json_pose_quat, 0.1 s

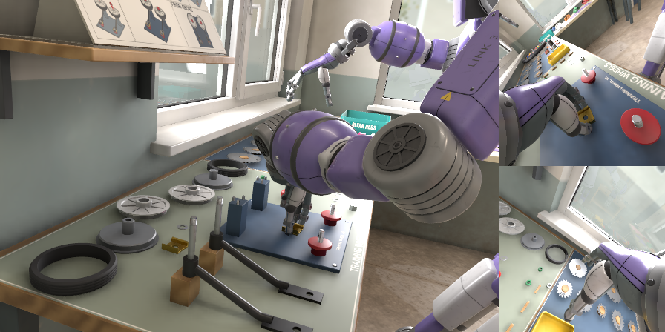R 439 -410 234, 0 0 -100, 100 0 0, 96, tips 15 -12 123, 21 106 124, 4 106 125, -13 107 122. L 360 3 23, 0 0 -100, 15 99 0, 31, tips 15 -21 125, 24 -67 126, 6 -67 126, -10 -40 66. Base. Camera 231 756 349, 29 -92 -27, -94 -33 10
{"right": {"position": [0.439, -0.410, 0.234], "rotation": [0.000, 0.707, 0.707, 0.000], "gripper": 0.096, "thumb": [0.015, -0.012, 0.123], "index": [0.021, 0.106, 0.124], "middle": [0.004, 0.106, 0.125], "ring": [-0.013, 0.107, 0.122]}, "left": {"position": [0.360, 0.003, 0.023], "rotation": [0.000, -0.076, -0.997, -0.001], "gripper": 0.031, "thumb": [0.015, -0.021, 0.125], "index": [0.024, -0.067, 0.126], "middle": [0.006, -0.067, 0.126], "ring": [-0.010, -0.040, 0.066]}, "base": [0.000, 0.000, 0.000]}

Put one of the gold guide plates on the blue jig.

{"left": {"position": [0.360, 0.003, 0.022], "rotation": [0.000, -0.076, -0.997, 0.000], "gripper": 0.016, "thumb": [0.016, -0.033, 0.123], "index": [0.023, -0.064, 0.125], "middle": [0.006, -0.064, 0.124], "ring": [-0.010, -0.041, 0.064]}}
